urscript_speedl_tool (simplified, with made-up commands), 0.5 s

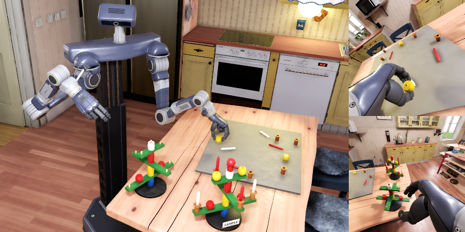R -265 701 1330, 47 82 33, 57 0 -82, 46, tips 15 16 125, 23 77 126, 6 78 126, -10 40 66, -21 39 59. L 278 980 1642, -1 100 -8, -99 0 13, 25, tips 15 -26 124, 24 -66 125, 6 -67 125, -10 -41 57, -22 -41 51. Base. Camera 1063, 2 46 89, 100 -4 0

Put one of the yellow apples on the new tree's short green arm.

right: speedl(in_tool([0.000, 0.000, 0.000, 0.00, 0.00, 0.00]), a=5)
right: rq_move(132)
right: set_thumb([0.000, 0.000, 0.000])
right: set_index([0.000, 0.000, 0.000])
right: set_middle([0.000, 0.000, 0.000])
right: set_ring([0.000, 0.000, 0.000])
right: set_little([0.000, 0.000, 0.000])
left: speedl(in_tool([0.203, 0.076, -0.075, -0.06, 0.00, 0.69]), a=5)
left: rq_move(228)
left: set_thumb([0.000, 0.000, 0.000])
left: set_index([0.000, 0.000, 0.000])
left: set_middle([0.000, 0.000, 0.000])
left: set_ring([-0.002, -0.003, -0.002])
left: set_little([0.000, 0.000, 0.000])
set_base([0.000, 0.000, 0.000])
